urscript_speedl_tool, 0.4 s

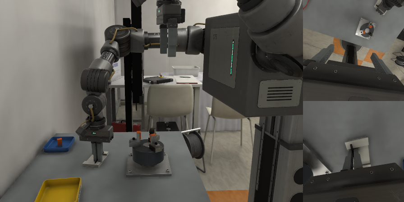R -196 437 873, 0 100 1, -99 0 16, 5. L 45 46 754, 0 100 0, -14 0 99, 110. Base. Camera 457, 0 25 97, 100 0 0

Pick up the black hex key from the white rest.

speedl(in_tool([-0.001, -0.002, -0.037, 0.00, 0.01, -0.03]), a=5) # right
rq_move(255) # right
speedl(in_tool([0.030, 0.020, 0.028, -0.24, 0.00, 0.01]), a=5) # left
rq_move(93) # left
set_base([0.000, 0.000, 0.000])
